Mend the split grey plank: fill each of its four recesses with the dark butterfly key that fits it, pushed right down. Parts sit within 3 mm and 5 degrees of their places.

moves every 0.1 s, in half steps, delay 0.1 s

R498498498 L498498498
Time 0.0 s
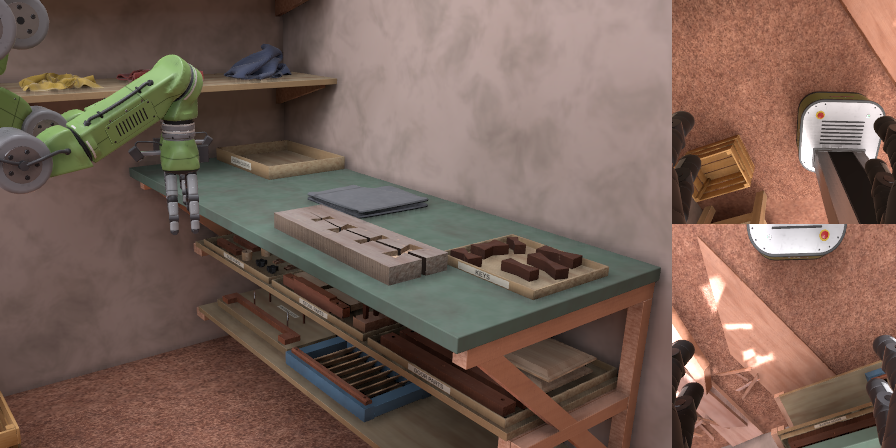C517 R429593577500600500475500597126t518426647i518574647m482574647r482426647e372558532 L405607671500600500525500403126t518574647i518426647m482426647r482574647e346562626

Rt500506500i500494500m500494500r500506500 L506494502
Rt500512500i500489500m500489500r500511500 L519486509
Ri500489500m500489500r500511500 L537476518
Rt500509499i500489499m500489499r500511499 L552468523
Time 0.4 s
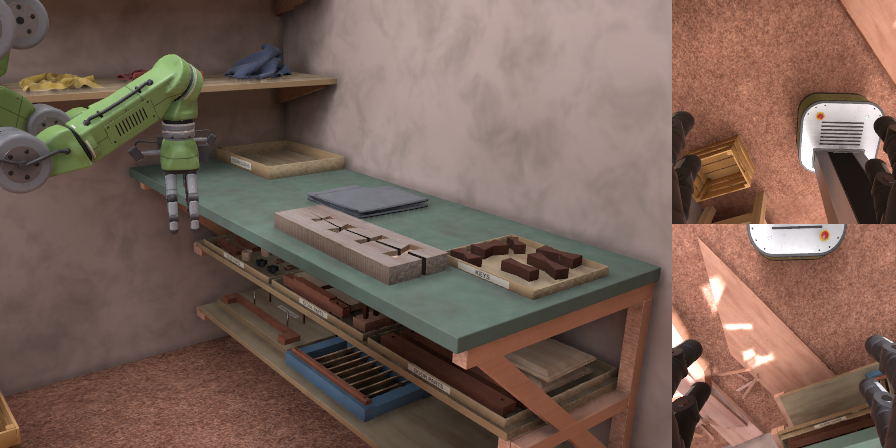C517 R429593577500600500475500597111t518437647i518564647m482564647r482436647e373558532 L410604673500600500525500403126t518574647i518426647m482426647r482574647e350560629

Rt500506500i500489500m500489500r500511500 L558464524
Rt500505500i500489500m500489500r500511500 L552468523
Rt500506500i500488500m500488500r500512500 L539474517
Rt500507500i500490500m500490500r500510500 L523482511
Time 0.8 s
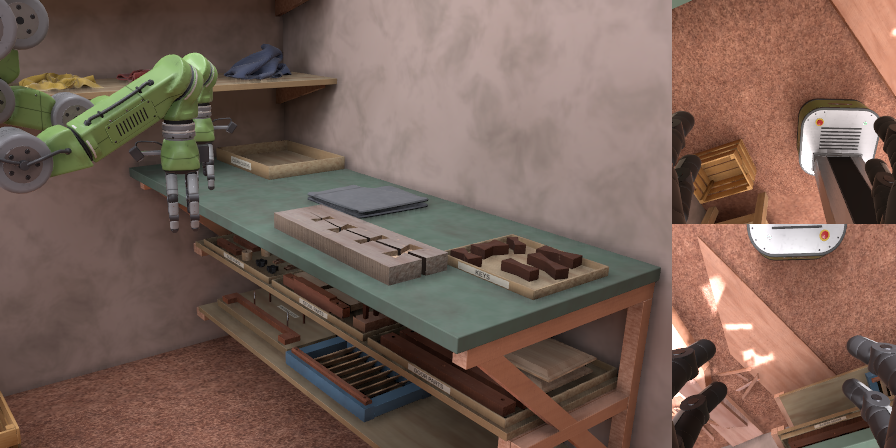C517 R429593577500600500475500597091t518444647i518551647m482551647r482449647e372558532 L421598678499600500525500403126t518574647i518426647m482426647r482574647e360554636

Rt500508500i500496500m500496500r500504500 L510488503
Rt500508500i500496500m500496500r500504500
R498500498t500499500i500498500m500498500r500502500
Rt500505500i500485499m500485499r500515499
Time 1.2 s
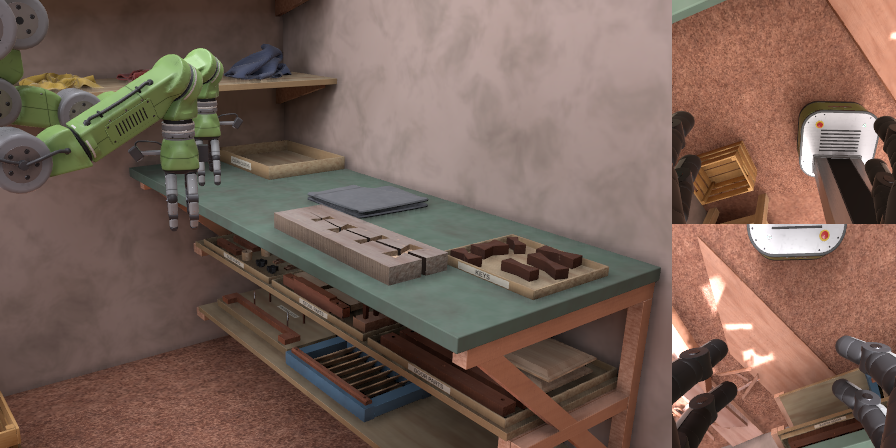C517 R429593577500600500475500597077t518452647i518545647m482545647r482455647e372558532 L423596679500600500525500403126t518574647i518426647m482426647r482574647e361554637

Rt500501500i500499500m500499500r500501500
Rt500503500i500498500m500498500r500502500
Rt500502500i500506500m500506500r500494500
R496498496 L496498498
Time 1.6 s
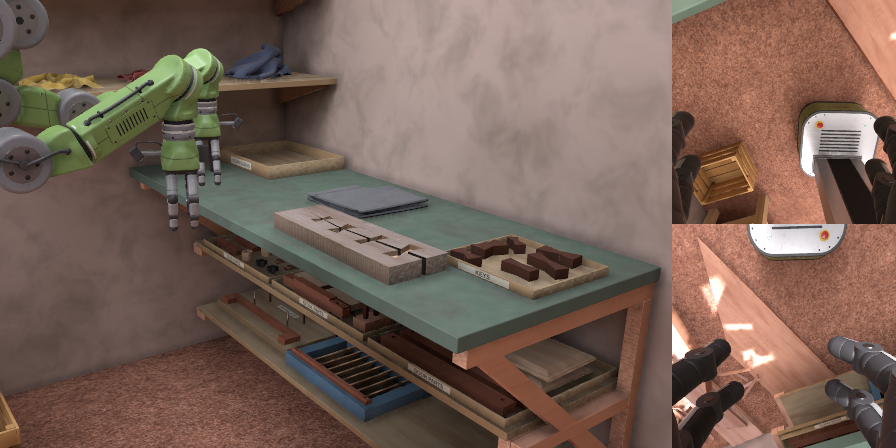C517 R429593577500600500475500597071t518454647i518541647m482541647r482459647e372558532 L423596679500600500525500403126t518574647i518426647m482426647r482574647e361554637

Rt500502500
R498498498
hold
hold
hold
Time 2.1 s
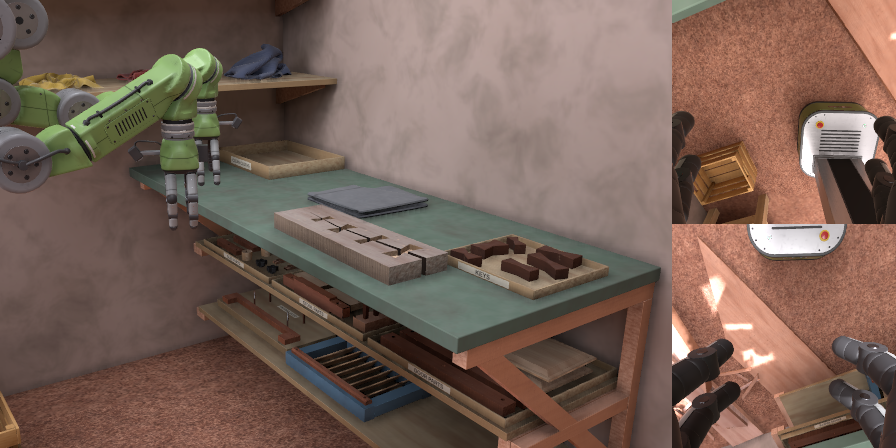C517 R429593577500600500475500597072t518456647i518543646m482543646r482457646e372557532 L422596679500600500525500403126t518574647i518426647m482426647r482574647e361554637

B503501501
B508502504
B513503507
B518504509
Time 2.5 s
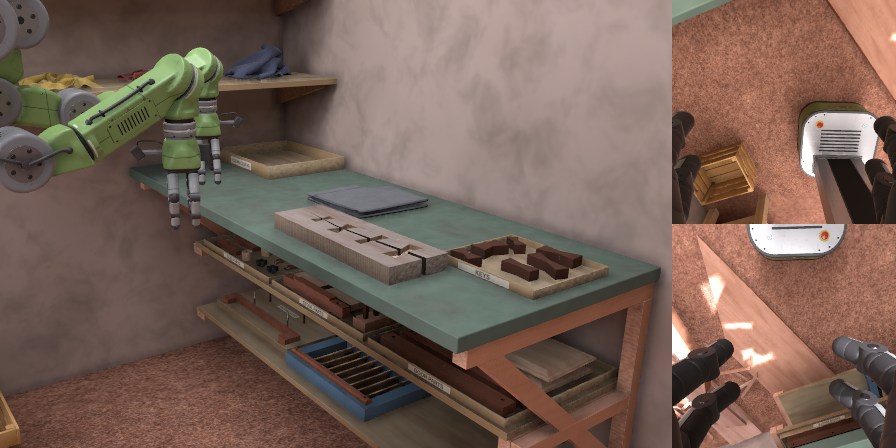C517 R431593579500600500474500597072t518456647i518543646m482543646r482457646e375558534 L423596681500600500526500404126t518574647i518426647m482426647r482574647e363554638

B523505511
B528507514
L502500500 B532508517
B537509518
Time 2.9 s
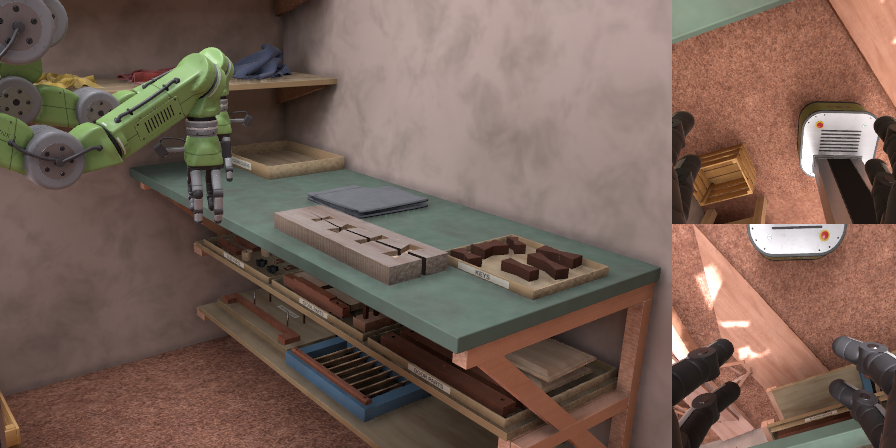C517 R442593589500600500470500595072t518456647i518543646m482543646r482457646e387558542 L430596691500600500530500405126t518574647i518426647m482426647r482574647e371554645

B541510520
B544511522
B547512524
B550513526
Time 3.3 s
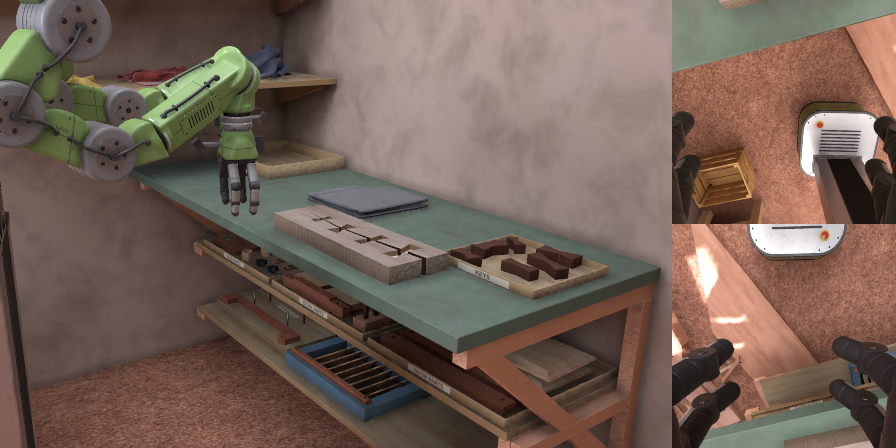C517 R457593605500600500464500593072t518456647i518543646m482543646r482457646e406558555 L439596706500600500536500407126t518574647i518426647m482426647r482574647e383554657

B553514527
B555514528
B557514529
B559515530
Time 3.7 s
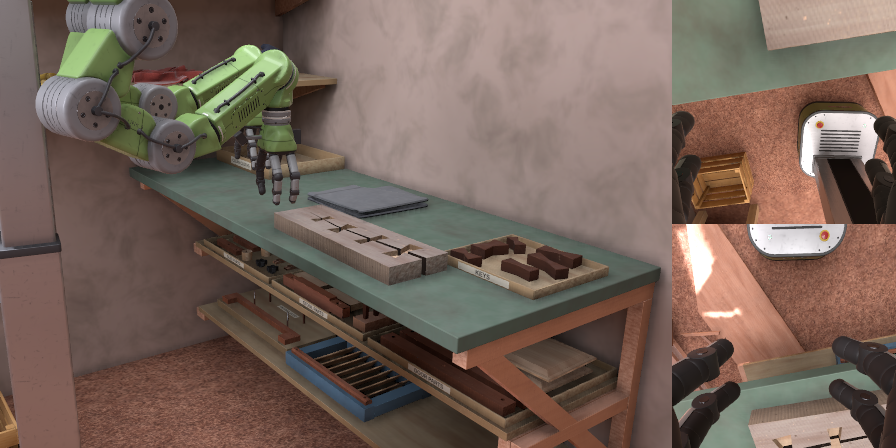C517 R475593628500600500456500590072t518456647i518543646m482543646r482457646e428558573 L448596727500600500544500410126t518574647i518426647m482426647r482574647e397554673

B560515530
B560516530
B560516531
B560515531
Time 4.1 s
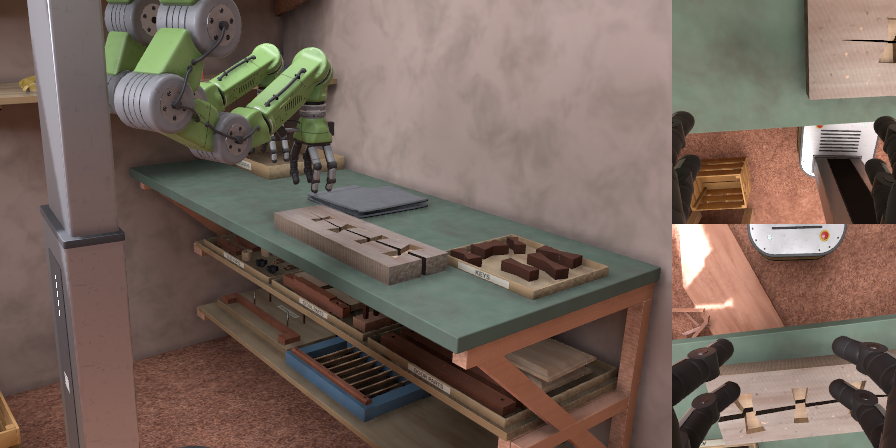C517 R492593655500600500448500585072t518456647i518543646m482543646r482457646e451558596 L456596751500600500552500415126t518574647i518426647m482426647r482574647e410554692

B560515530
B558515529
B556515528
B554514527
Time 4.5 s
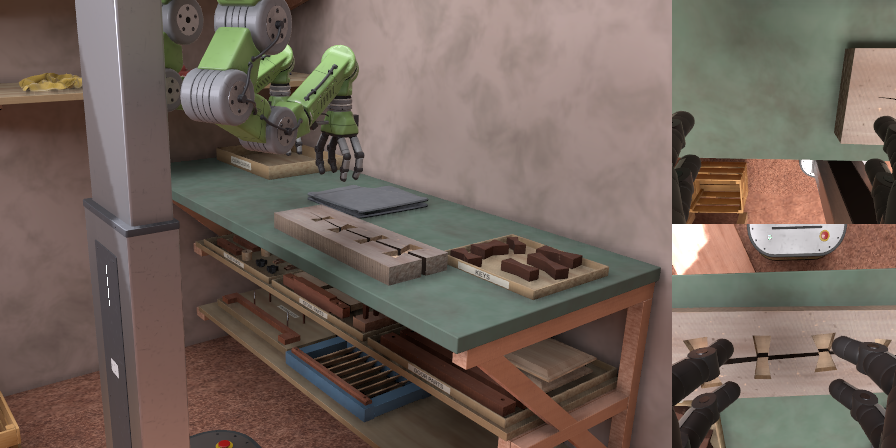C517 R507593682500600500440500580072t518456647i518543646m482543646r482457646e471557619 L462596774500600500560500420126t518574647i518426647m482426647r482574647e421554712

B552513526
B549512525
L498498496 B546511523
B542511521
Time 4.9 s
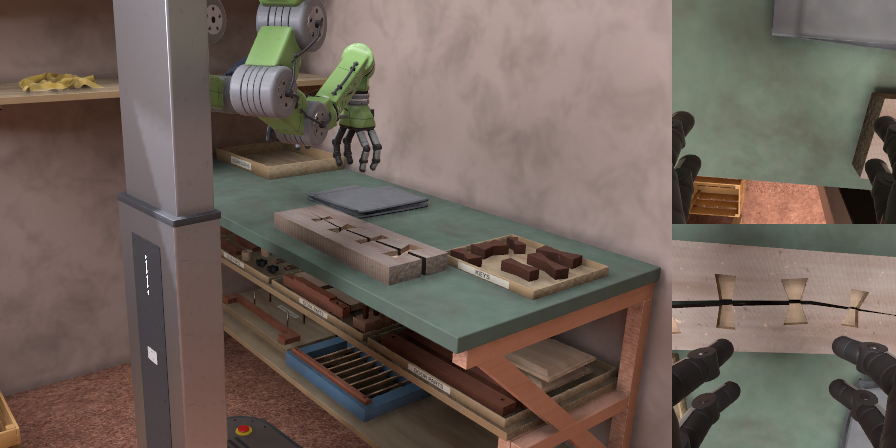C517 R517593706500600500435500576072t518456647i518543646m482543646r482457646e486557641 L466596795500600500566500425126t518574647i518426647m482426647r482574647e429554729

B538510520
B534508518
B530507515
B525506512
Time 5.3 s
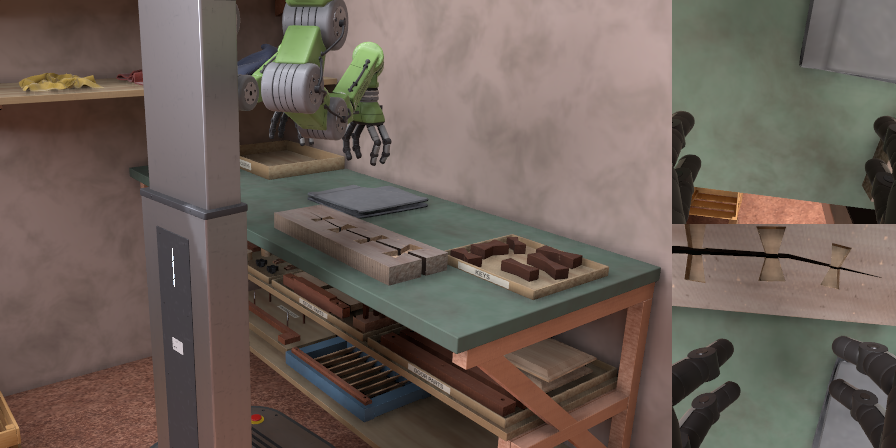C517 R523593724500600500431500572072t518456647i518543646m482543646r482457646e495557656 L467596809500600500570500428126t518574647i518426647m482426647r482574647e434554742

B521505510
B516503508
B510502506
B505501503
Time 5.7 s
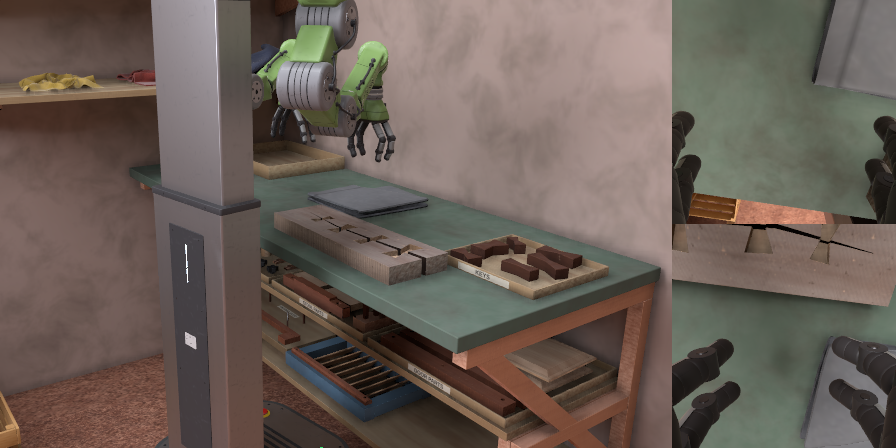C517 R526593732500600500429500570072t518456647i518543646m482543646r482457646e500557664 L467596816500600500571500430126t518574647i518426647m482426647r482574647e436554748

hold
hold
hold
hold
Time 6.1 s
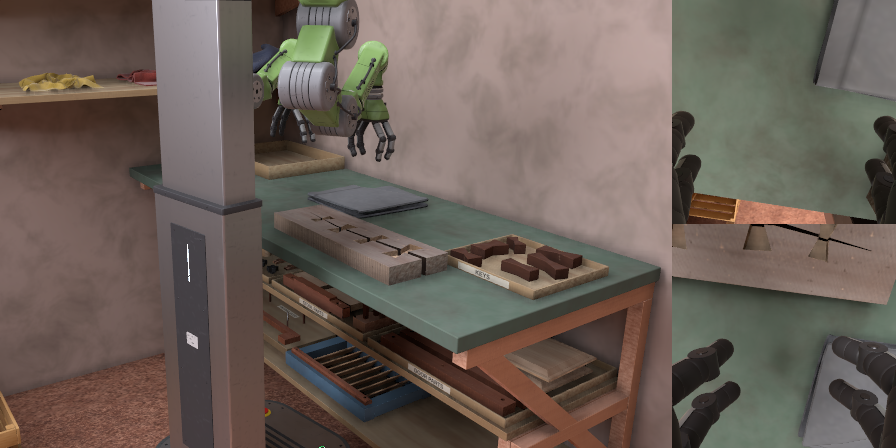C517 R525593731500600500429500570072t518456647i518543646m482543646r482457646e500557664 L467596816500600500571500430126t518574647i518426647m482426647r482574647e437554748

hold
R500502500 L500502500
R500510498e500510500 L500508498e500510500
R498524496e500526500 L498522496e500526500
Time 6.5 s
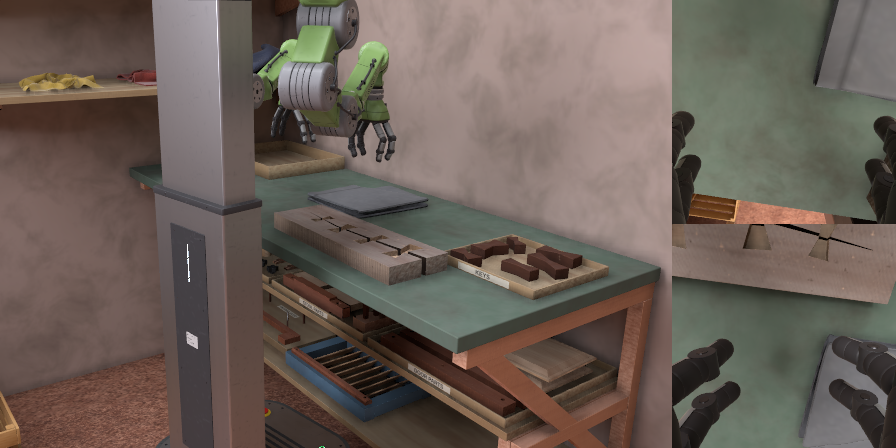C517 R526594732500600500429500570072t518456647i518543646m482543646r482457646e500558664 L467597816500600500571500430126t518574647i518426647m482426647r482574647e437554748

R498538496e500540500 L498538496e500540500
R500548498e500550502 L500550498e500548500
R500552498e500552502 L500552498e500550500
R500548498e500548500 L500548498e500548500
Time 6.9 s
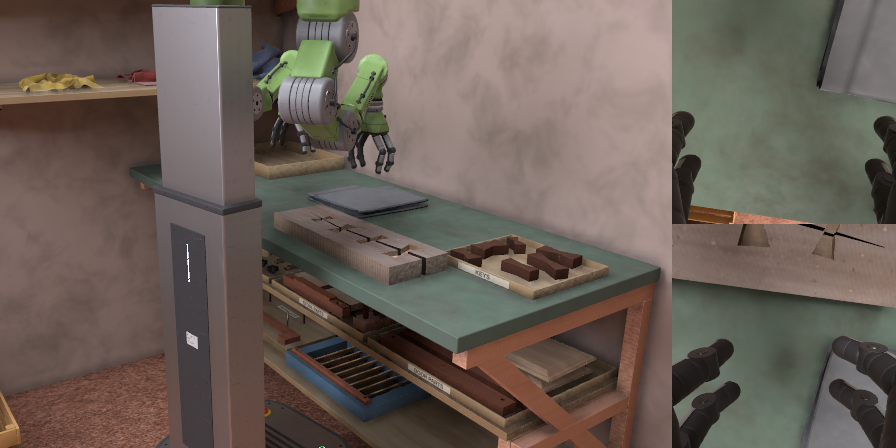C517 R526605732500600500429500570072t518456647i518543646m482543646r482457646e500569664 L467608816500600500571500430126t518574647i518426647m482426647r482574647e437564748

R500544498e500544500 L500544498e500544500
R498538498e500540502 L500538498e500540502
R498526498e502532504 L500526496e502534504
R500510498e500514502
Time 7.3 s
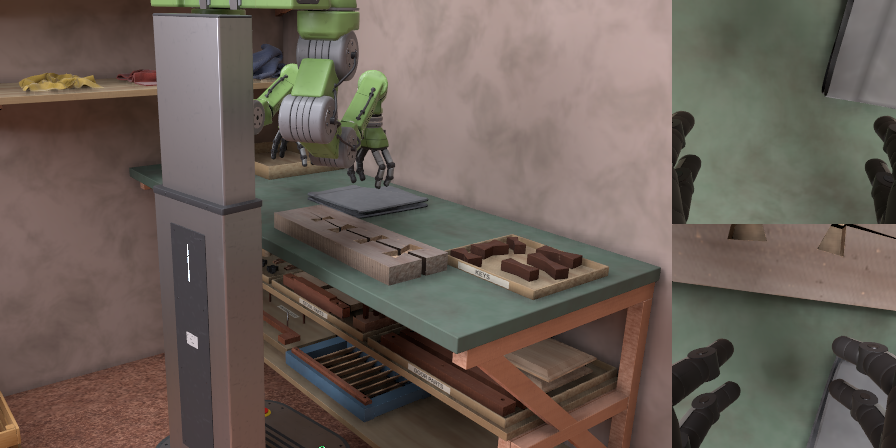C517 R525613732500600500429500570072t518456647i518543646m482543646r482457646e500577664 L467616816500600500571500430126t518574647i518426647m482426647r482574647e437573748

Re502502502 L498500498e502504502
hold
Re502502502 Le502502502
hold
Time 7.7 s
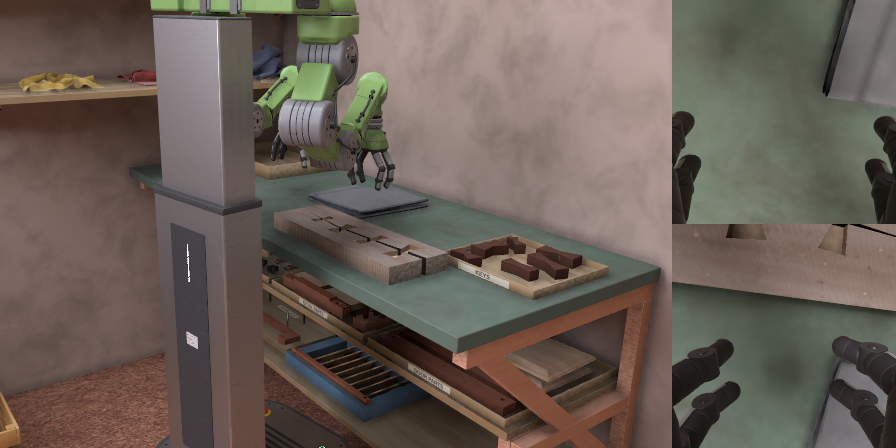C517 R526613732500600500429500570072t518456647i518543646m482543646r482457646e500578665 L467616816500600500571500430126t518574647i518426647m482426647r482574647e437574748

R502500498t500503500i500497500m500497500r500503500
R514502497500496500500t500508500i500491500m500491500r500509500
R532502496500492500500t500512500i500488500m500488500r500512500
R556502494502488500500t500512500i500488500m500488500r500512500
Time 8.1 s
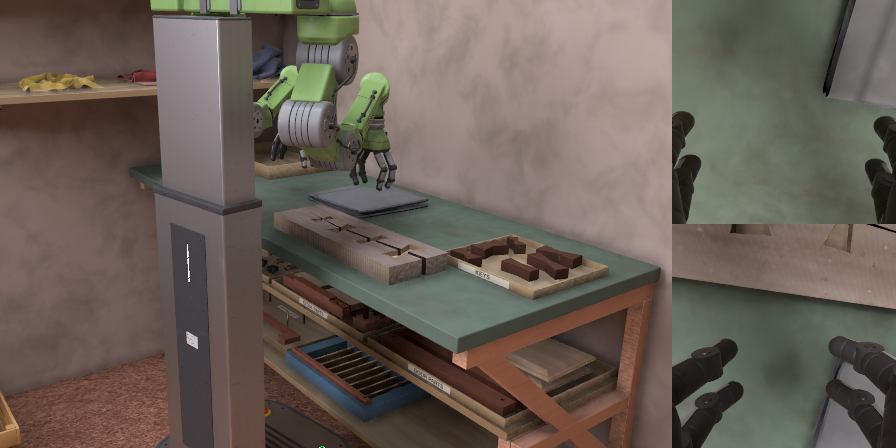C517 R529613732500600500427500568058t518463647i518537647m482537647r482463647e501578665 L467616816500600500571500430126t518574647i518426647m482426647r482574647e437574748

R576504493502482500500t500512500i500488500m500488500r500512500
R590506492500478498500t500503499i500495499m500495499r500505499
R598506491500478498500t500513496i500482495m500482495r500518495
R602506489500476498500t500504500i500497500m500497500r500503500
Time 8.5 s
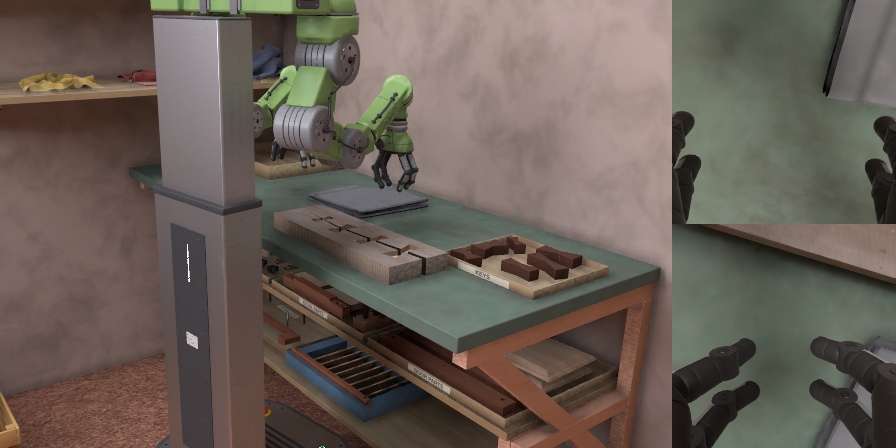C517 R548615730499600500417500556036t518473646i518525645m482525645r482475645e507577670 L467616816500600500571500430126t518574647i518426647m482426647r482574647e437574748

R603506487500476498500t500507499i500492499m500492499r500508499
R601506481500476498500t500515496i500480493m500480493r500520493
R601506475502476498500t500499501i500503501m500503501r500497501
R598506469502476498500t500495502
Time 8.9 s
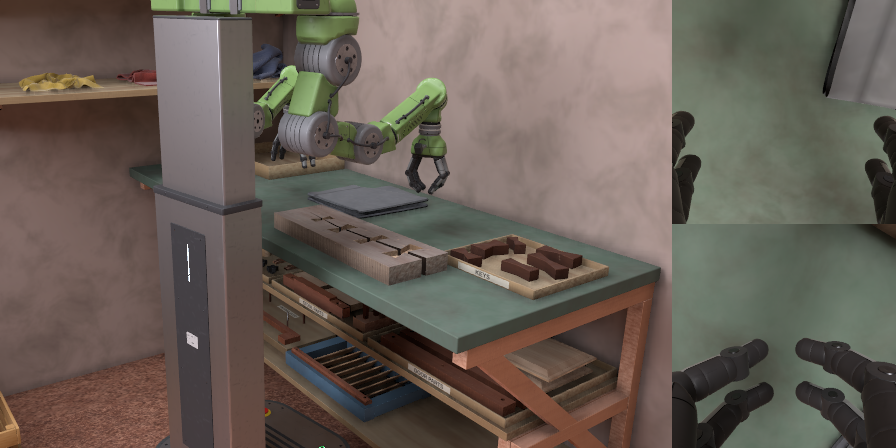C517 R570616727499600500409499540007t518486643i518510642m482510642r482490642e517575675 L467616816500600500571500430126t518574647i518426647m482426647r482574647e437574748

R598504463500476498500i500514505m500514505r500486505
R596504460500476498500
R593506456500476498500
R591506452500476498500
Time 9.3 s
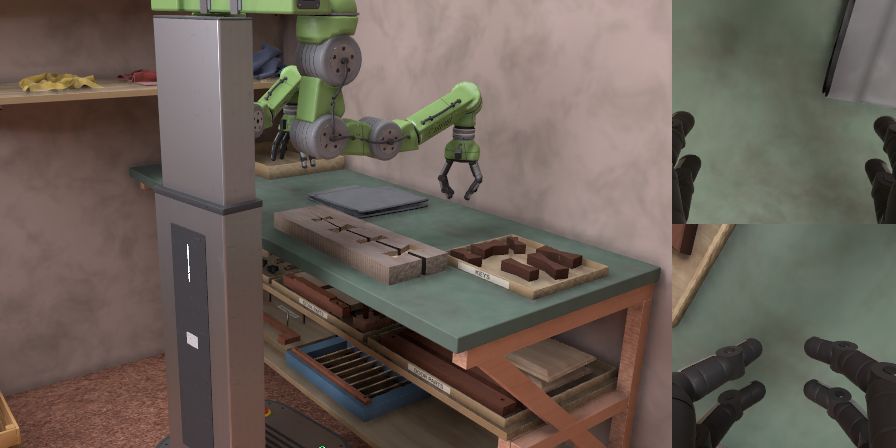C517 R591618718499600500403499523030t518477647i518523647m482523647r482477647e529572676 L467616816500600500571500430126t518574647i518426647m482426647r482574647e436574748

R589506446502476498500
R582506438502476498500
R573504429500476498500
R565504422500474496500
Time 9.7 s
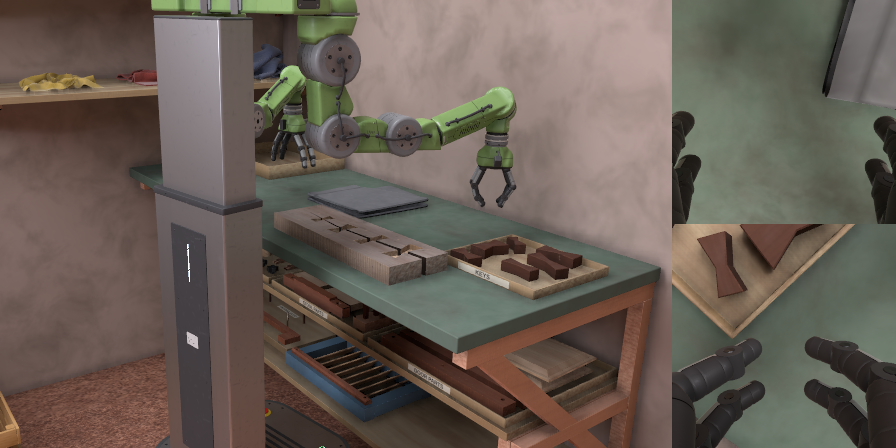C517 R609619705499600500400499505031t518477647i518523647m482523647r482477647e540569674 L467616816500600500571500430126t518574647i518426647m482426647r482574647e436574748

R557506418500476498500
R547512425500482498500
R536518439500488498500
R520524463498494498500
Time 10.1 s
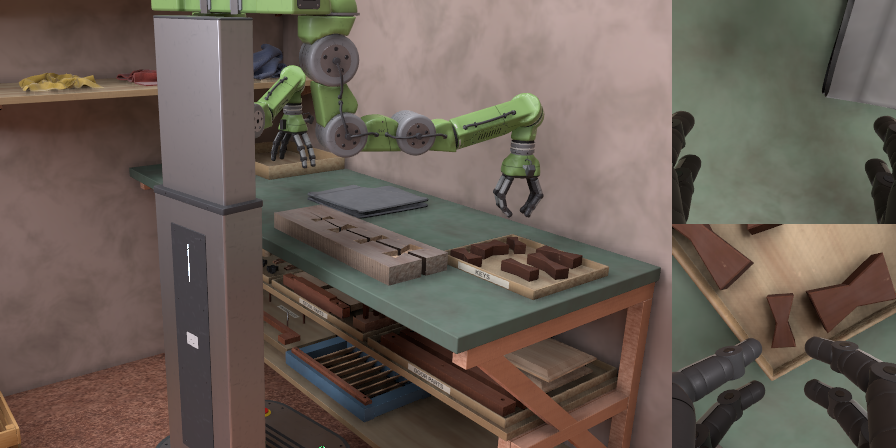C517 R620622689499600501400499491031t518477647i518523647m482523647r482477647e546568668 L467616816500600500571500430126t518574647i518426647m482426647r482574647e436574748

R507522484
R500514496 L498500500
hold
hold
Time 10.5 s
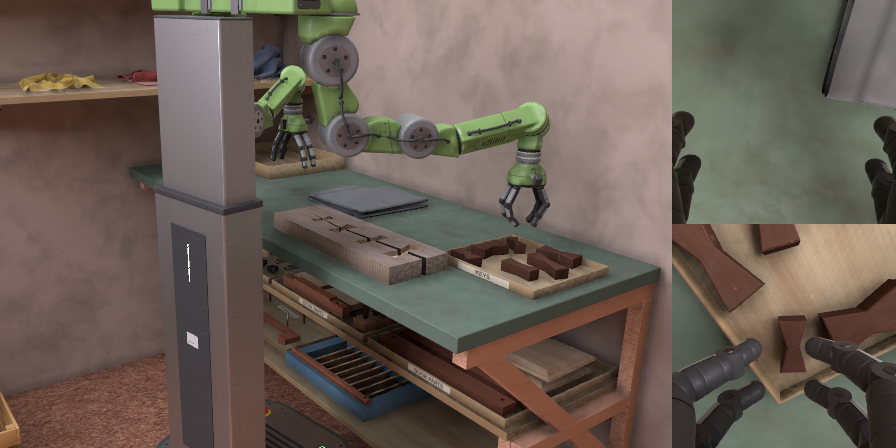C517 R621626687500600500401500490031t518477647i518523647m482523647r482477647e547569668 L467616816500600500571500430126t518574647i518426647m482426647r482574647e437574748

hold
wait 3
R496498500
hold
hold
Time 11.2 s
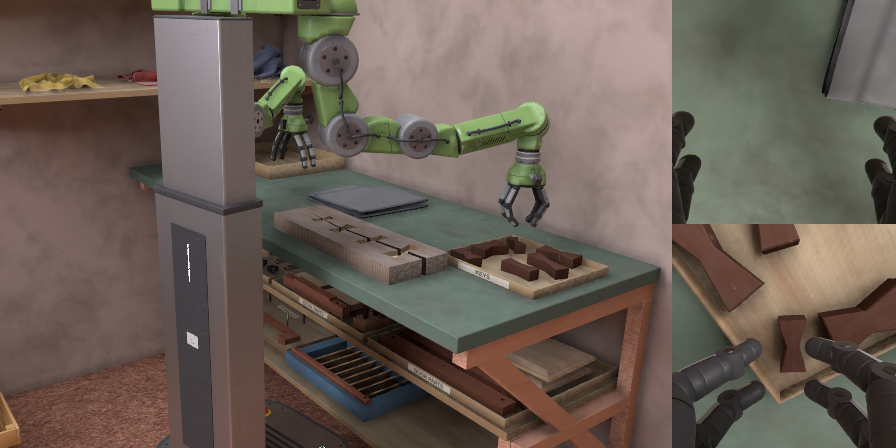C517 R621626687500600500400500490031t518477647i518523647m482523647r482477647e546569668 L467616816500600500571500430126t518574647i518426647m482426647r482574647e437574748

hold
R496512500502498500500
R492530503
R490546503
